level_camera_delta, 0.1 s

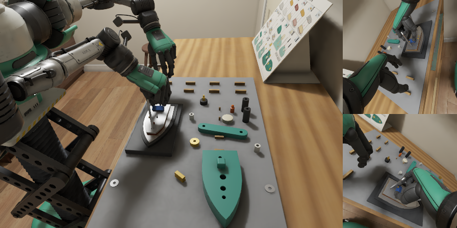R -71 371 555, 1 99 11, 99 1 -16, 9, tips 16 30 123, 15 63 124, 7 45 63, -10 43 56, -22 42 51. L -66 349 716, 0 100 0, -54 0 84, 62, tips 15 -8 125, 24 -85 126, 6 -85 126, -10 -41 66, -22 -39 60. Base. Camera 442, -5 60 80, 100 9 0

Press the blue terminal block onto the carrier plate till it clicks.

R500507500500500500492t501516495i503484494m500500501r500499500l500500500 L500500500t500500500i500500500m500500500r500500500l501500500 B500500500
